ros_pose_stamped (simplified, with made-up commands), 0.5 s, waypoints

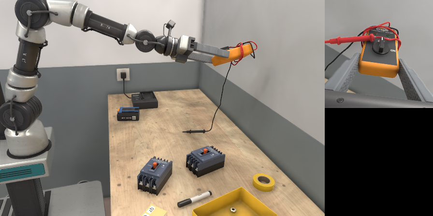R 725 -156 415, 95 -20 -23, -7 -88 48, 76. Camera 258 -973 617, 27 88 -40, 96 -29 0
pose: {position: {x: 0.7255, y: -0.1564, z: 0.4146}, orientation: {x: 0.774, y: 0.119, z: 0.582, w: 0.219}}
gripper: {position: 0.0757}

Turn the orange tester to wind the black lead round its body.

pose: {position: {x: 0.6811, y: -0.1870, z: 0.3834}, orientation: {x: 0.789, y: -0.104, z: 0.599, w: 0.083}}
gripper: {position: 0.0658}
